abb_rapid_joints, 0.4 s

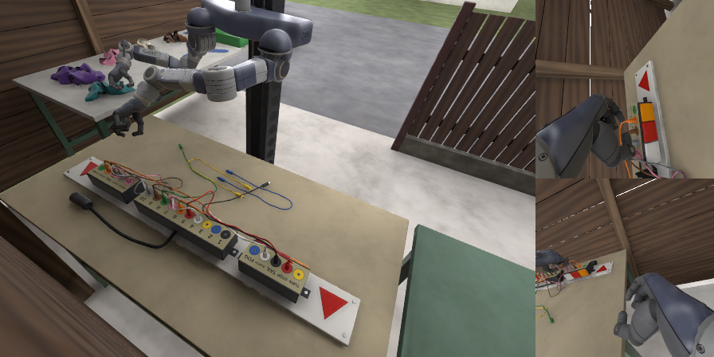R joints 98 51 -58 78 104 -89 -5, 398 -431 921, 8 82 -57, 100 -9 0, 11, tips 18 28 106, 18 65 108, 7 43 75, -10 41 66, -22 39 59. L joints 2 94 -102 81 41 -72 37, 594 -39 931, 45 47 -76, -74 67 -2, 11, tips 17 -29 106, 18 -66 108, 6 -44 74, -10 -40 66, -21 -39 59. Torso joints 512. Base. Camera 866 806 1482, -58 -43 -70, -64 77 6
T_ROB_R: MoveAbsJ [97.7,50.6,-58.1,78.1,104.1,-88.6,-4.6], vmax, fine, tool0;
T_ROB_R: g_MoveTo 11.0;
T_ROB_R: Set_thumb [17.8,28.4,105.8];
T_ROB_R: Set_index [17.5,65.5,107.5];
T_ROB_R: Set_middle [6.6,43.3,74.6];
T_ROB_R: Set_ring [-9.9,40.6,66.0];
T_ROB_R: Set_little [-21.9,39.1,59.1];
T_ROB_L: MoveAbsJ [2.1,94.1,-102.2,80.6,41.0,-71.7,36.9], vmax, fine, tool0;
T_ROB_L: g_MoveTo 11.1;
T_ROB_L: Set_thumb [17.2,-28.6,105.9];
T_ROB_L: Set_index [17.6,-65.8,108.1];
T_ROB_L: Set_middle [6.3,-43.7,74.0];
T_ROB_L: Set_ring [-10.1,-40.3,65.7];
T_ROB_L: Set_little [-21.4,-38.9,59.4];
Set_torso [512.3];
Set_base [0.0,0.0,0.0];

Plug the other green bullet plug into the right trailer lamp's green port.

T_ROB_R: MoveAbsJ [97.7,50.6,-58.1,78.1,104.1,-88.6,-4.7], vmax, fine, tool0;
T_ROB_R: g_MoveTo 11.3;
T_ROB_R: Set_thumb [17.7,28.3,105.8];
T_ROB_R: Set_index [17.5,65.4,107.5];
T_ROB_R: Set_middle [6.6,43.3,74.8];
T_ROB_R: Set_ring [-9.9,40.7,65.8];
T_ROB_R: Set_little [-21.7,39.1,59.1];
T_ROB_L: MoveAbsJ [13.5,88.4,-92.4,93.3,51.2,-71.5,47.6], vmax, fine, tool0;
T_ROB_L: g_MoveTo 11.6;
T_ROB_L: Set_index [17.1,-66.3,107.8];
T_ROB_L: Set_middle [6.3,-43.9,74.2];
T_ROB_L: Set_ring [-10.2,-40.2,65.7];
T_ROB_L: Set_little [-21.1,-39.0,59.5];
Set_base [-0.1,0.2,0.0];
